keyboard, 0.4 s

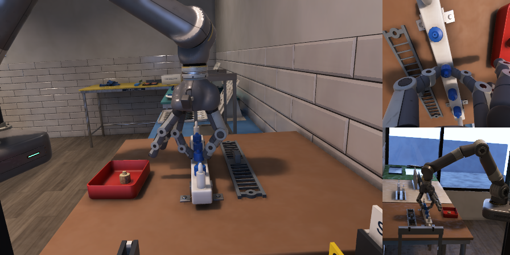R 6 227 639, 0 100 0, -96 0 28, 18, tips 0 -22 175, 30 107 170, 0 19 177, -30 107 170. Camera 296, -1 25 97, 100 5 0

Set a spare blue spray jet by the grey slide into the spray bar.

> z15 thumb 0 -42 13 middle 0 49 23
